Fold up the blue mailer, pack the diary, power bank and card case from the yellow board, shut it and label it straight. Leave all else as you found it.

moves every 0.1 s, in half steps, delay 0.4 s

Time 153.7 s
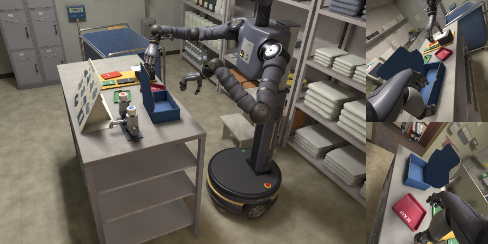C533 R457688700492600502481500402083t515498624i521596625m504596626r487596621l473597606e525657766 L509685616485598508584517449053t515487624i521420626m503419625r487419622l473417609e582679545

L500500500500502500500 B510499420
B511499418
B511499416
B511499415
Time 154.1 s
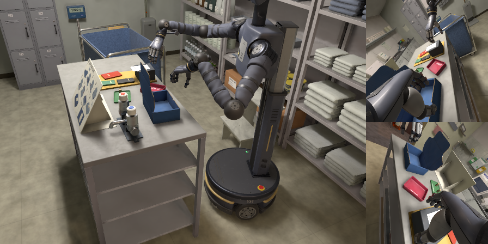C533 R464688733492600503460500408083t515498624i521596625m504596626r487596621l473597606e545657784 L496685640487598511571517432053t515487624i521420626m503419625r487419622l473417609e553679555

L500500502 B511499416
B511499417
B511499418
B511499420
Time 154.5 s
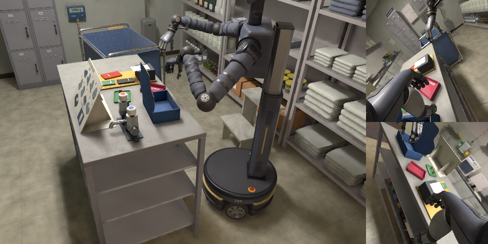C533 R480688769493600505439500421083t515498624i521596625m504596626r487596621l473597606e572657798 L489685670490598514552517416053t515487624i521420626m503419625r487419622l473417609e523679574

B510499423
B509499427
B509499432
B508499437
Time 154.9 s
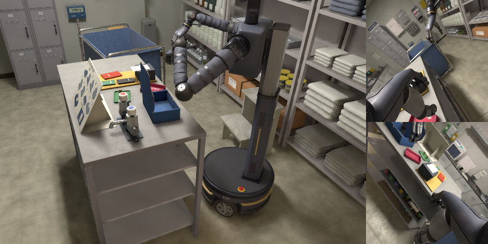C533 R505688799495600507421500438083t515498624i521596625m504596626r487596621l473597606e600657804 L489685702494598516530517406053t515487624i521420626m503419625r487419622l473417609e498679600

L500500498 B507499443
B507499449
R498498498 L500498496 B506499456
B505499463
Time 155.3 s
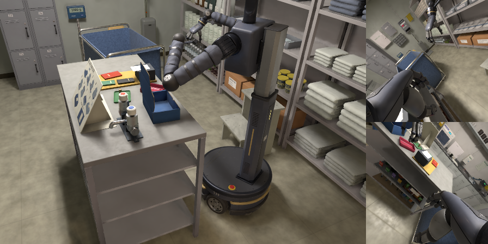C533 R530688819496600508410500456083t515498624i521596625m504596626r487596621l473597606e625657804 L495685727497599517510517402053t515487624i521420626m503419625r487419622l473417609e483679625

L498500498 B504499470
L498500498500498500500 B503499478
R498500498 B501499486
L500500498
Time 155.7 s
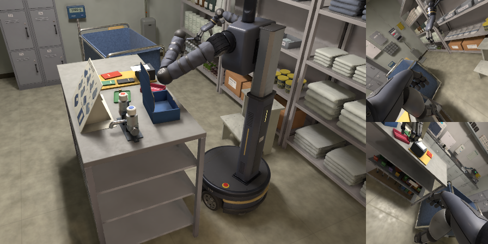C533 R549688829497600508405500469083t515498624i521596625m504596626r487596621l473597606e641657802 L502685742500599517496517402053t515487624i521420626m503419625r487419622l473417609e476679643

B500499502
B501499510
B502499520
R498500500 B503500529
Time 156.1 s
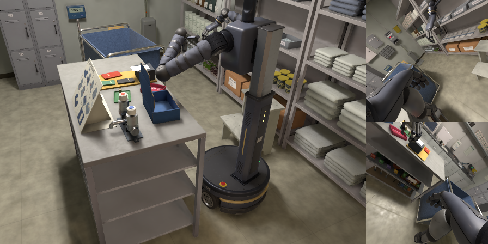C533 R556688832497600508404500473083t515498624i521596625m504596626r487596621l473597606e646657800 L504685747500599517493517402053t515487624i521420626m503419625r487419622l473417609e474679649

R496500498 L498500498 B504500537
B504500544
B505500551
R498498498 L500500498 B506500557
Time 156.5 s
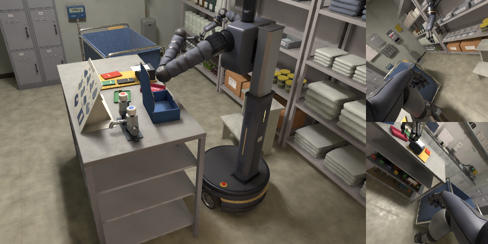C533 R547688830497600508405500468083t515498624i521596625m504596626r487596621l473597606e639657803 L500685743499599517498517402053t515487624i521420626m503419625r487419622l473417609e475679644

B507500563
L498500498 B507500569
B507500574
B508500579
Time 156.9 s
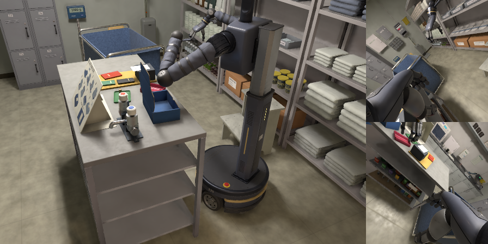C533 R524688822496600508411500455083t515498624i521596625m504596626r487596621l473597606e619657809 L490685729497599517512517402053t515487624i521420626m503419625r487419622l473417609e479679627

R500500498 B508500582
R500500498 B508500585
B509500586
B509500587
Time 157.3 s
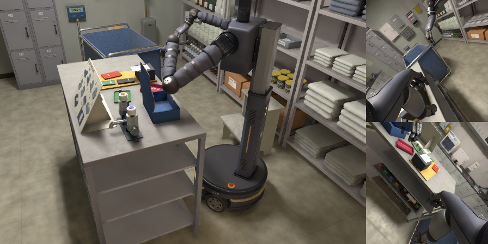C533 R492688805495600507422500437083t515498624i521596625m504596626r487596621l473597606e587657812 L478685707494599516532517407053t515487624i521420626m503419625r487419622l473417609e489679605

B509500587
B509500586
B509500584
B508500582
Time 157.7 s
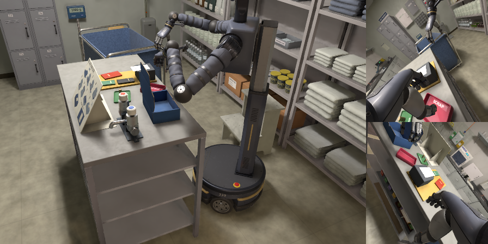C533 R460688777493600505440500420083t515498624i521596625m504596626r487596621l473597606e551657807 L471685679490599514554517418053t515487624i521420626m503419625r487419622l473417609e507679583

B508500579
B508500574
B507500568
B506500562
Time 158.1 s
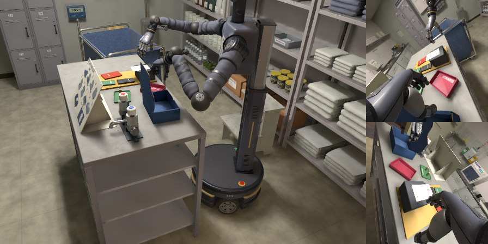C533 R437688742492600503461500408083t515498624i521596625m504596626r487596621l473597606e518657794 L471685650487599511572517433053t515487624i521420626m503419625r487419622l473417609e529679565

B506500555
B506500548
R500500502 L500500502 B505499541
B504499533
